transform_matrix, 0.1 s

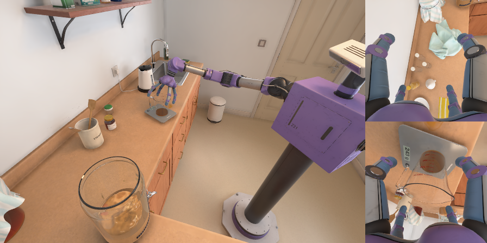R 575 -774 1066, 46 17 -87, 1 98 19, 190, tips 0 -104 179, 105 0 179, 0 105 179, -105 0 179. L 410 667 1495, 64 -14 -75, 5 -97 23, 195, tips 0 110 179, 110 0 179, 0 -110 179, -110 0 179. Camera 923 266 1750, -35 -68 -64, -90 42 5
right matrix: -0.888 0.008 0.459 0.575 0.096 0.981 0.169 -0.774 -0.449 0.195 -0.872 1.066; gripper: 0.190; thumb: 0.000 -0.104 0.179; index: 0.105 0.000 0.179; middle: 0.000 0.105 0.179; ring: -0.105 0.000 0.179
left matrix: 0.764 0.055 0.643 0.410 0.188 -0.972 -0.141 0.667 0.617 0.229 -0.753 1.495; gripper: 0.195; thumb: 0.000 0.110 0.179; index: 0.110 0.000 0.179; middle: 0.000 -0.110 0.179; ring: -0.110 0.000 0.179

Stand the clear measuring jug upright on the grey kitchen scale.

right matrix: -0.896 0.006 0.444 0.560 0.095 0.979 0.178 -0.781 -0.434 0.201 -0.878 1.098; index: 0.105 0.000 0.178; middle: 0.000 0.105 0.178; ring: -0.105 0.000 0.178
